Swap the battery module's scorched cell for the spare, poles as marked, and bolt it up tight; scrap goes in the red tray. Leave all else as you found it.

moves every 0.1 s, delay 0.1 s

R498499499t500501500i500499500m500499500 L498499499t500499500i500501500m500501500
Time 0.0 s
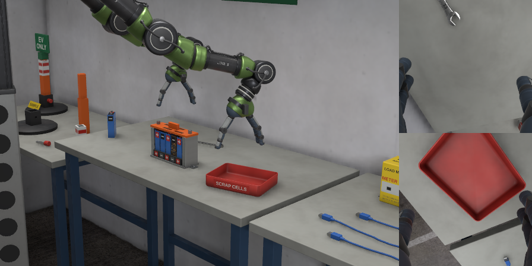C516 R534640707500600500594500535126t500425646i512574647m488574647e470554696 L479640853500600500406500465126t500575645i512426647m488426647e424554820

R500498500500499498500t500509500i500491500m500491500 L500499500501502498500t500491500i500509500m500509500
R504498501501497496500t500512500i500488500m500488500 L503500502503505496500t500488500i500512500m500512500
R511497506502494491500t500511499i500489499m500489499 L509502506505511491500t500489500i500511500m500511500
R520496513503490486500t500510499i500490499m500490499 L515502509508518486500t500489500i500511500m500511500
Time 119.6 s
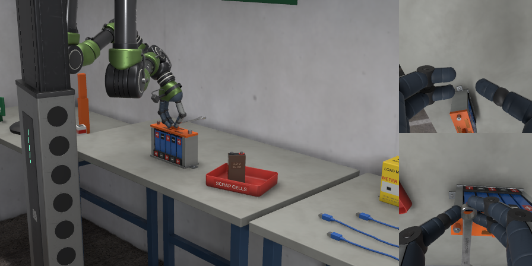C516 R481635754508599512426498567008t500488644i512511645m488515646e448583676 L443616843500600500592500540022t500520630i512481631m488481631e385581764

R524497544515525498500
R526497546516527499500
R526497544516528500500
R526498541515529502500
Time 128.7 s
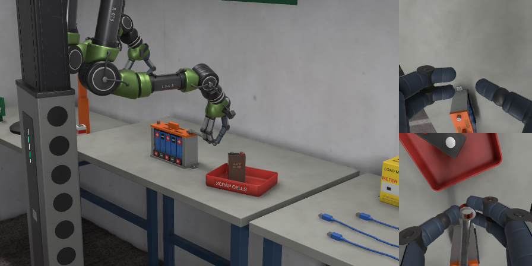C516 R515645729493599508423499436008t500487644i512510645m488513645e428581676 L443616844500600500592500540022t500520630i512481631m488481631e385581764

R499500497500499500500
hold
hold
R503500500500496500500
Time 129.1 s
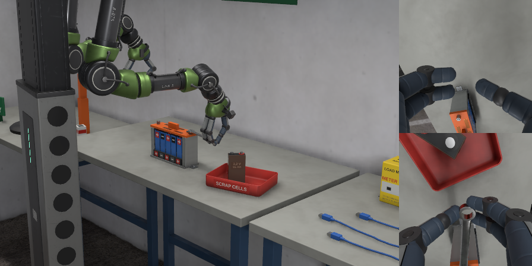C516 R515644729493599508423500436008t500487644i512510645m488513645e428581676 L443616844500600500592500540022t500520630i512481631m488481631e385581764

R508500503500493500500
R508499503
hold
R503500499
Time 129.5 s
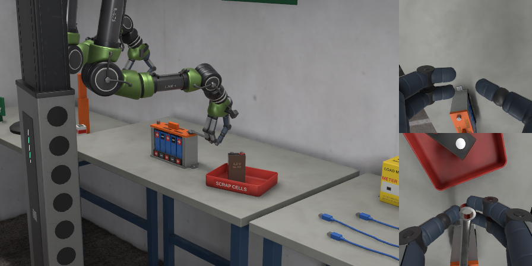C516 R517644730492599507426499432008t500487644i512510645m488513645e431581677 L443616843500600500592500540022t500520630i512481631m488481631e385581764

R504500497
R506499495
R507499494
R508498493
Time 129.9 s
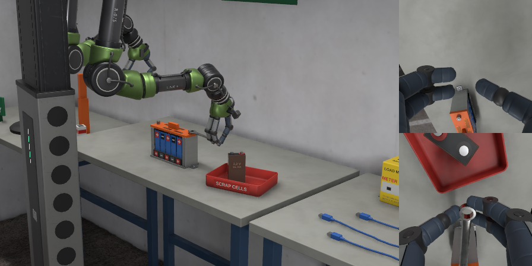C516 R519645729492599507427499432008t500487644i512510645m488513645e431582678 L443616843500600500592500540022t500520630i512481631m488481631e385581764

R510498494500498500500
R517497503500490500500
R524498516500481500500
R531498530500472500500
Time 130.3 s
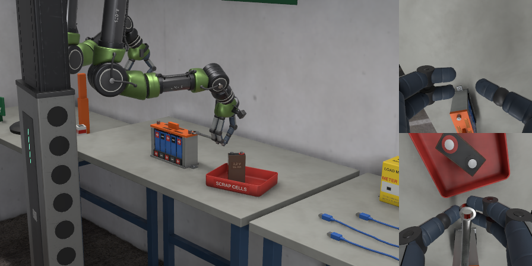C516 R524644729492599506434499425008t500487644i512510645m488513645e437583681 L443616843500600500592500540022t500520630i512481631m488481631e385581764

R532499541500466500500
R529499548500463500500
R523499552501463500500
R516498554501463500500
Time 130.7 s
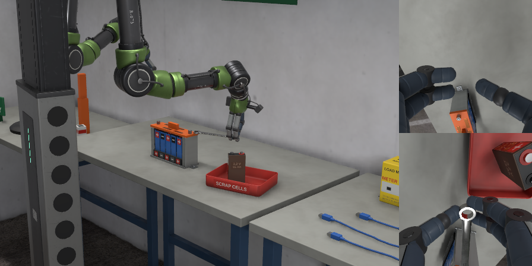C516 R535644744490599502470499404008t500487644i512510645m488513645e457584690 L443616843500600500592500540022t500520630i512481631m488481631e385581764

R510498555501463500500
R504498556501463500500t500525487i500486494m500476487
R498498557501463500500
R492498556501463500500
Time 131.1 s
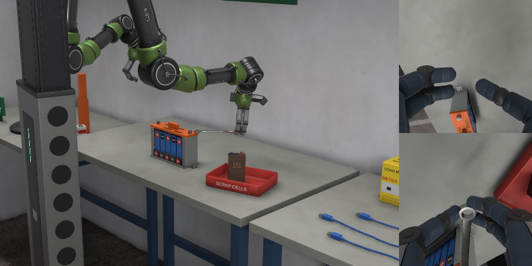C516 R538644764490599498515499401008t500487644i512510645m488513645e474580701 L443616843500600500592500540022t500520630i512481631m488481631e385581763

R486498555501463500500
R479498553500464501500
R473498550500464501500
R467498547500463500500
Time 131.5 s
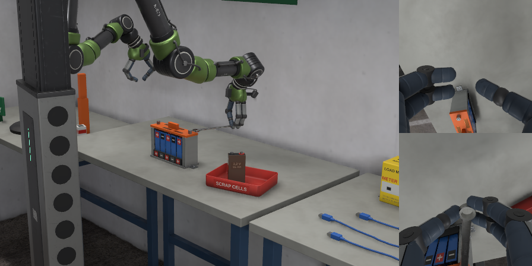C516 R532644783492599493556499417008t500487644i512510645m488513645e483573715 L443616843500600500592500540022t500520630i512481631m488481631e385581763

R463499543501463500500
R458499538501463500500
R455499533500464501500
R456498526500467501500
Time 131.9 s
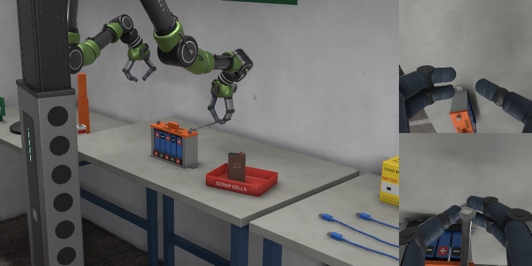C516 R519644797496599491587499450008t500487644i512510645m488513645e484567728 L443616843500600500592500540022t500520630i512481631m488481631e385581763

R461498520500472500500t500522489i500488495m500478489
R474498511500482500500t500525487i500486494m500476487
R486499503
R496499499
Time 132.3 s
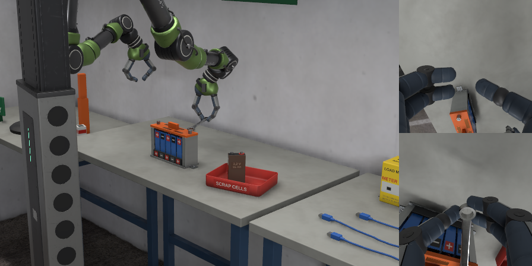C516 R508644803499599490597499474008t500487644i512510645m488513645e481565734 L443616844500600500592500540022t500520630i512481631m488481631e385581763

hold
hold
hold
hold
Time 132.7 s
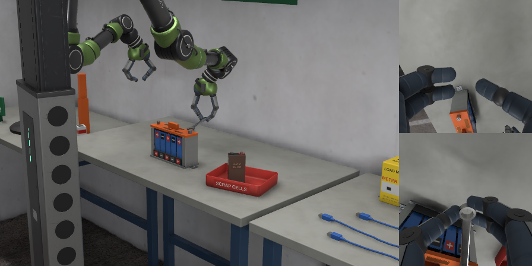C516 R508644803498599490597499474008t500487644i512510645m488513645e481565734 L443616843500600500592500540022t500520630i512481631m488481631e385581763

R499500498
R497501497500499501500
R497502495500498501500
R497502494500497500500
R498501493499498500500
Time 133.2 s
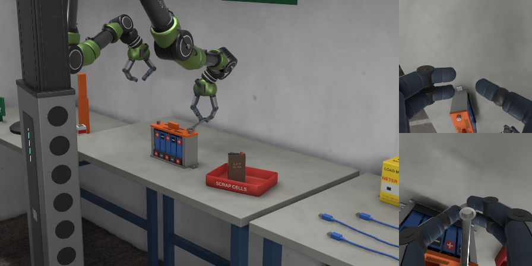C516 R508645802498599490597500476008t500487644i512510645m488513645e481566733 L443616843500600500592500540022t500520630i512481631m488481631e385581763

R498500493
R499499493500501500500
R500499493500502500500
R501499492500502500500
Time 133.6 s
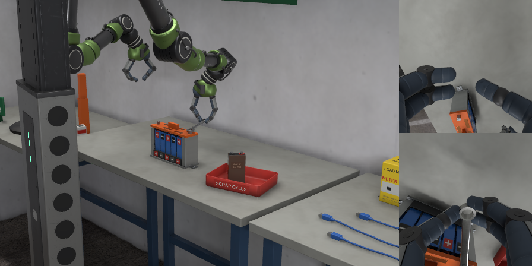C516 R507645800498599490597500476008t500487644i512510645m488513645e480567731 L443616843500600500592500540022t500520630i512481631m488481631e385581763

R502499492500502500500
R501499492500502500500
R500499492
R499499492
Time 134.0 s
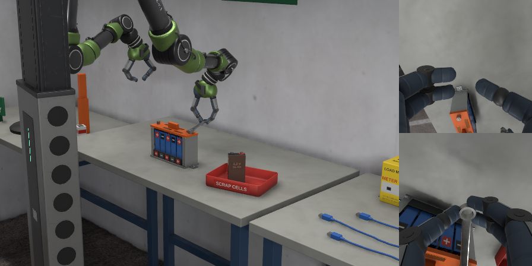C516 R508645798498599490596500474008t500487644i512510645m488513645e479569729 L443616843500600500592500540022t500520630i512481631m488481631e385581763

R499500492
hold
hold
hold
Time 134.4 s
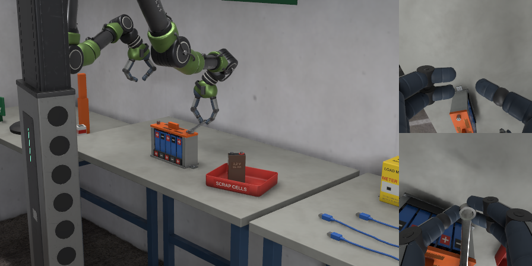C516 R508645796498599490596500474008t500487644i512510646m488513645e479570728 L443616844500600500592500540022t500520630i512481631m488481631e385581763

hold
R506499495499505500500
R514500492499510500500
R523500487499517500500
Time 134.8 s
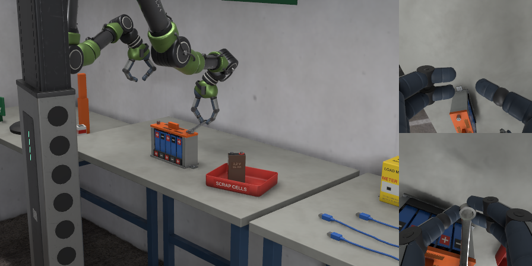C516 R510645796497599489595499469008t500487644i512510646m488513645e479570727 L443616844500600500592500540022t500520630i512481631m488481631e385581763

R528500482500522500500
R531500476500526500500
R531500473500528500500
R529500469500529500500
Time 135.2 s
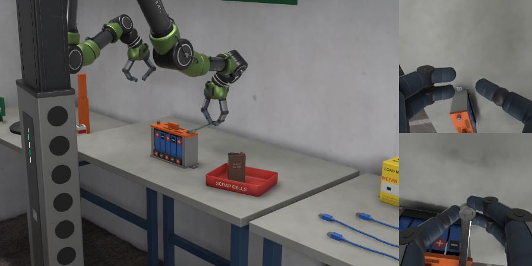C516 R519645790494599491583500444008t500487644i512510645m488513645e481572721 L443616844500600500592500540022t500520630i512481631m488481631e385581763

R527500467500529500500
R524500465500528500500
R521500463499528500500
R518500461499528500500
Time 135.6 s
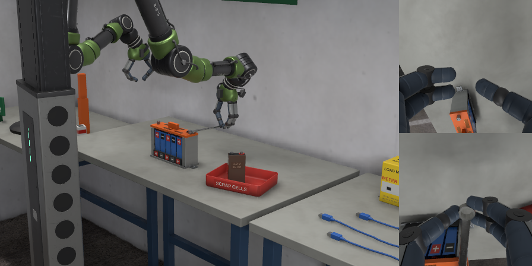C516 R527645779491599494559500419008t500486645i512510645m488513645e479576712 L443616844500600500592500540022t500520630i512481631m488481631e385581763

R515501459499528500500
R511501458499528500500t500526486i500487495m500478488
R508501457499528500500
R505501460499526500500
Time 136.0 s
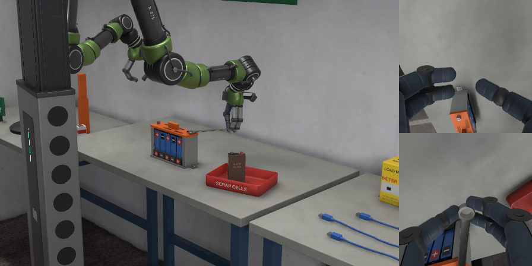C516 R532645767489599497529500404008t500486645i512509645m488512644e472580702 L443616844500600500592500540022t500520630i512481631m488481631e385581763

R502501465499522500500
R500500475499514500500
hold
hold
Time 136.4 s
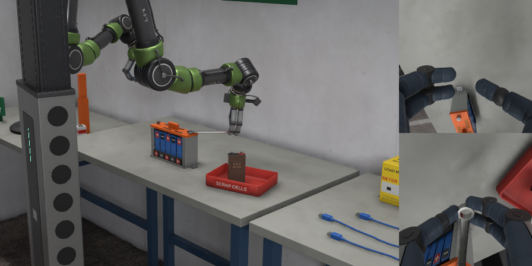C516 R532645759489599499510500400008t500485645i512509645m488511644e467582697 L443616844500600500592500540022t500520630i512481631m488481631e385581763

hold
hold
Rt500527485i500489495m500480489
R500501492499501500500
R500501491499502500500
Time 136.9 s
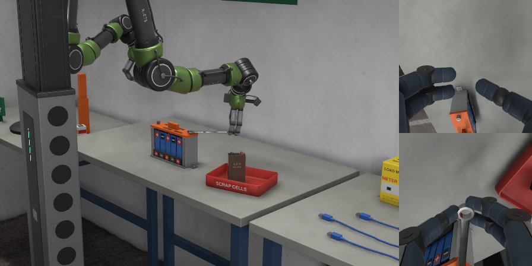C516 R532645759489599499509500400008t500485645i512509645m488511644e467582697 L443616844500600500592500540022t500520630i512481631m488481631e385581763

R499501490499503500500
R499501489500503500500
R499501489500503500500
R499501489499503500500
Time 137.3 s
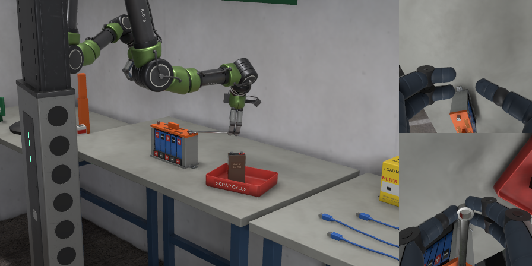C516 R532645758489599500505500400008t500484645i512508645m488511644e465582696 L443616844500600500592500540022t500520630i512481631m488481631e385581763

R499501489499503500500t500529484i500484491m500484493
R499499497500500500500
hold
hold
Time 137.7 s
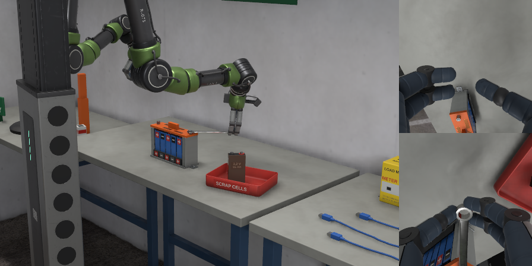C516 R532645758490599500504501400008t500484645i512507644m488511644e465582695 L443616844500600500592500540022t500520630i512481631m488481631e385581763

hold
hold
hold
R500500497499499500500
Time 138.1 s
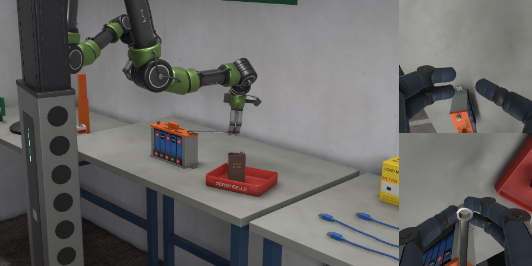C516 R532645758490599500504501400008t500484645i512507644m488511645e465582695 L443616844500600500592500540022t500520630i512481631m488481631e385581763

R500501503499495500500
R500501508498491500500t500529485m500483492
R500501508
R501500505t500527486i500482491m500481490
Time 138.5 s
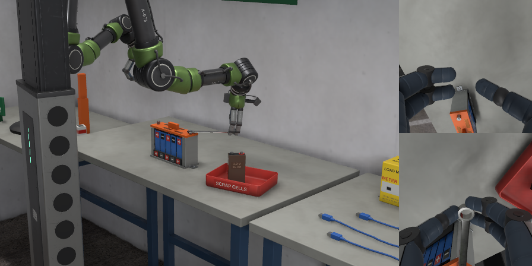C516 R532645760489599498511499401007t500486644i512509644m488512645e468582698 L443616843500600500592500540022t500520630i512481631m488481631e385581763

R503499503500498500500
R505499502
R507499501t500525487m500479490
R509499501500500500500
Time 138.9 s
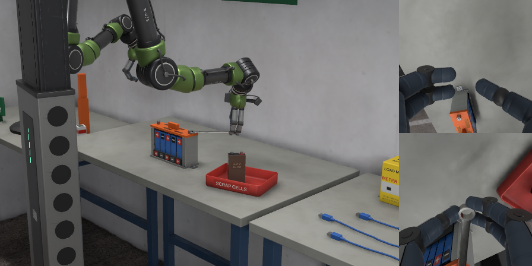C516 R534645761489599498513499401007t500486644i512509645m488512645e470581699 L443616843500600500592500540022t500520630i512481631m488481631e385581763

R511498502
R511497502
R509493502
R507488502
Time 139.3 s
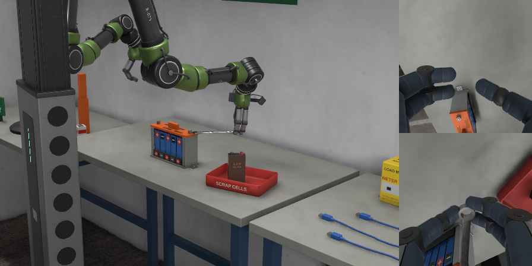C516 R538644762489599498513499401007t500486644i512509645m488513645e473580701 L443616843500600500592500540022t500520630i512481631m488481631e385581763

R505485501
R503484501
R501488500
hold
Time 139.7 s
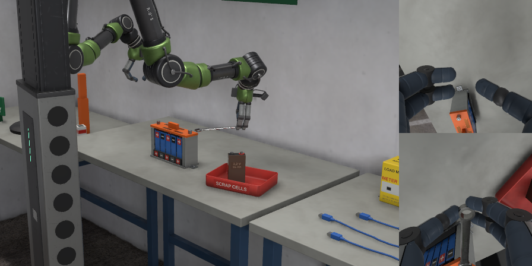C516 R539640763490599498513499401007t500486644i512509644m488513645e474580701 L443616843500600500592500540022t500520630i512481631m488481631e385581763

hold
Rt500525488m500478489
hold
hold
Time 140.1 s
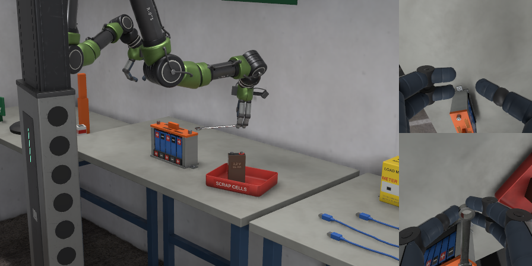C516 R539639763490599498513499401007t500486644i512509644m488513645e474580701 L443616843500600500592500540022t500520630i512481631m488481631e385581763

hold
hold
R499499500
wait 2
R499495500500498501500
R498490501500495501500
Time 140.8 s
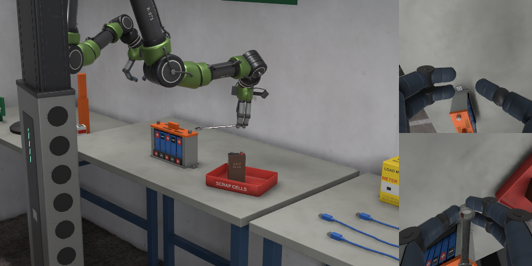C516 R539639763489599498513499401007t500486644i512509644m488513645e474580701 L443616843500600500592500540022t500520630i512481631m488481631e385581763

R493483505500490501500t500524488i500481490m500477488
R486479510500486501500
R479480515500481501500
R473484518500478502500
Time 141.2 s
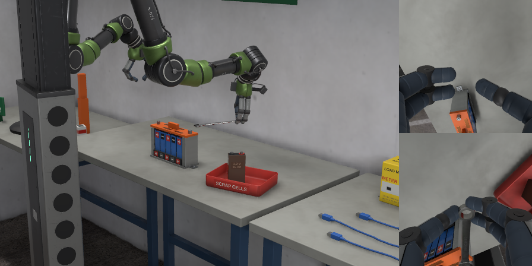C516 R537634765489599496525499403007t500486644i512509644m488513645e475579703 L443616843500600500592500540022t500520630i512481631m488481631e385581763

R469488522499474502500
R464491525499472502500
R460494529499471502500
R455497532499470502500
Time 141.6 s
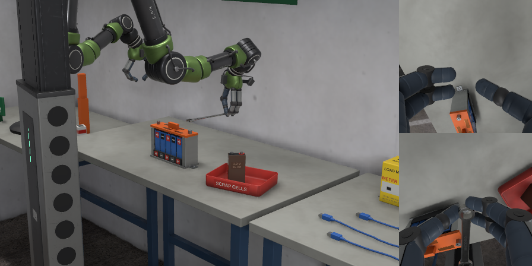C516 R526630773489599492554499416007t500486644i512509644m488513645e475578708 L443616843500600500592500540022t500520630i512481631m488481631e385581763

R452499534498470502500
R450499536498470502500
R451500535498471502500
R452499534499472502500
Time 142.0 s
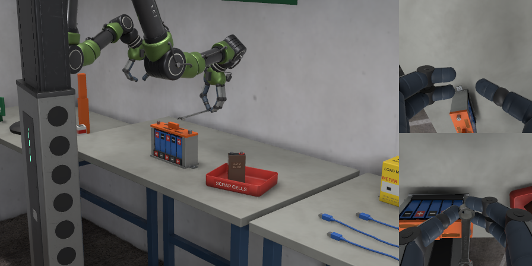C516 R510630786492599486580498440007t500486644i512508644m488513645e474576717 L443616843500600500592500540022t500520630i512481631m488481631e385581763

R458500529499475501500
R465499524499479501500
R475499517499485501500m500476487
R484499511500491501500
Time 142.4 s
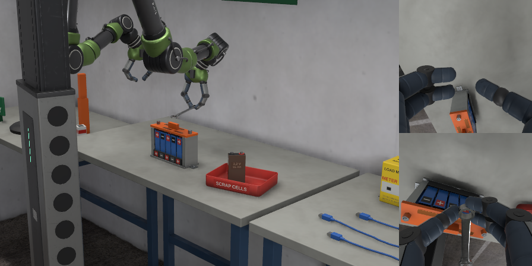C516 R496630796495598482594498466007t500486644i512508644m488513645e472573726 L443616844500600500592500540022t500520630i512481631m488481631e385581763

R492499505
hold
hold
R499499498500500500500
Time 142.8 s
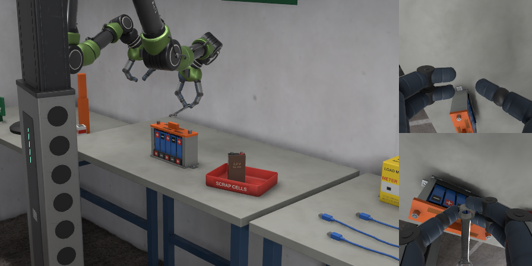C516 R493630798496598482596499472007t500486644i512508644m488513645e472572727 L443616843500600500592500540022t500520630i512481631m488481631e385581763

hold
B500501502
B503507511
B508518528
B513530545
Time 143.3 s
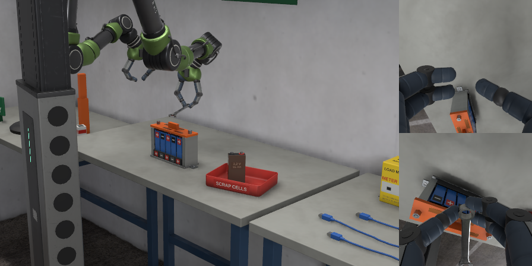C516 R491630801496598483596499474007t500486644i512508644m488513645e471572733 L440616845500600500591500542022t500520630i512481631m488481631e384581766

B516538556
B516539557
Rt500523489i500482491m500476486 B514534550
B509523535
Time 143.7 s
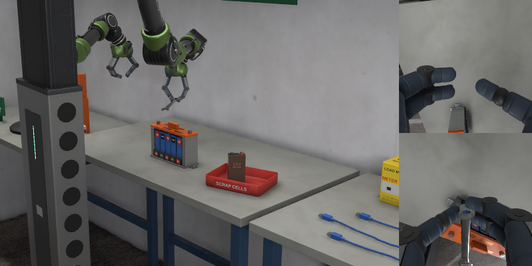C516 R475630832499598481599499489007t500486645i512508644m488512645e467572760 L418617868500600499583500556022t500520630i512481631m488481631e375581779

B504510516
hold
hold
hold
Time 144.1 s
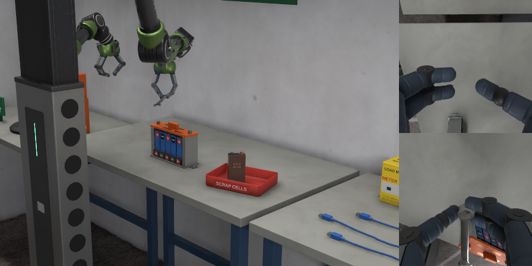C516 R470630838500598482600499494007t500485645i512508644m488512645e465573763 L411616871500600500580500559022t500520630i512481631m488481631e372581779

hold
R497501507
hold
hold
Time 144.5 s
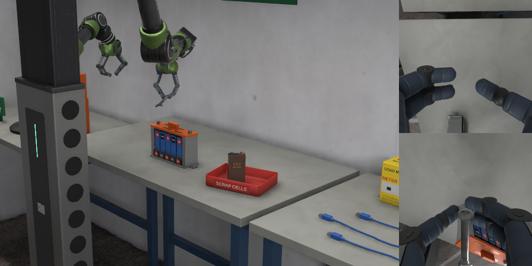C516 R470630838500598482600499494007t500485645i512508644m488512645e465572764 L412616871500600500580500559022t500520630i512481631m488481631e373581781

hold
hold
hold
hold
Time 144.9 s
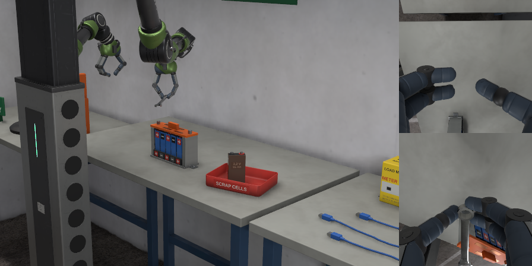C516 R470630838500598482600499494007t500485645i512508644m488512645e465572764 L411616871500600500580500559022t500520630i512481631m488481631e373581780

hold
R499504500 L499500500
R499509500500500501500
R500518500500501503500
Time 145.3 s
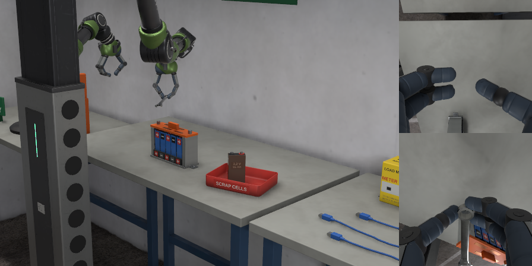C516 R470631838500598482600499494007t500485645i512508644m488512644e465572764 L411616871500600500580500559022t500520630i512481631m488481631e373581780

R501525502500501505500
R501529501
R500527502500500503500
R500521501
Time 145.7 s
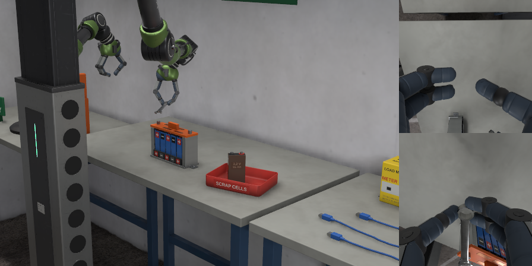C516 R470639839495598481600504493007t500485645i512508644m488512644e467570767 L411616871500600500580500559022t500520630i512481631m488481631e373581780

R500515500500500501500
R500508499
Rt500519492i500487495m500480490
Rt500516494i500489496m500482491
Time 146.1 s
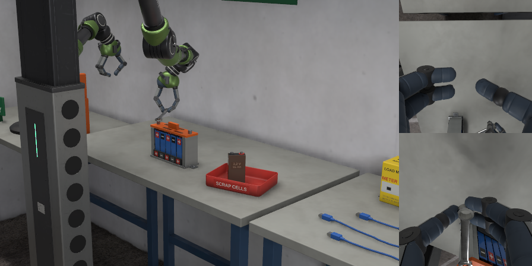C516 R470645840494598481600505493007t500485645i512508644m488512645e468569768 L411616871500600500580500559022t500520630i512481631m488481631e373581780

hold
Rt500517493
hold
hold
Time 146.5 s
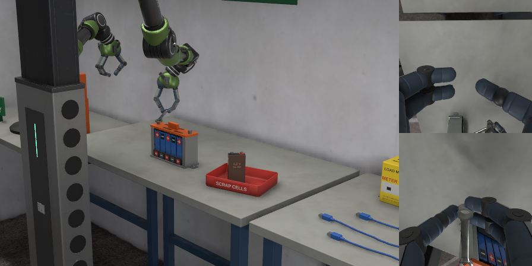C516 R470645840494598481600505493008t500484646i512508644m488511644e468569768 L411616871500600500580500559022t500520630i512481631m488481631e373581780

R500499498
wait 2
R500499497
R500499495500501502500
R501499493500501503500
